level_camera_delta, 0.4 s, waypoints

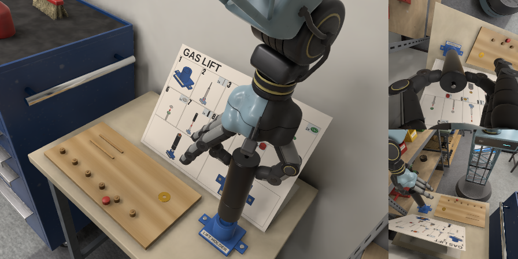R 134 410 383, -2 100 4, -91 -3 42, 43, tips 0 -35 158, 30 100 175, 0 32 161, -30 106 171. Camera 1393, 7 65 76, 99 -11 0

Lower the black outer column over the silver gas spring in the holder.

R500501500500500500501t500499500i500500500m500501500r500501500
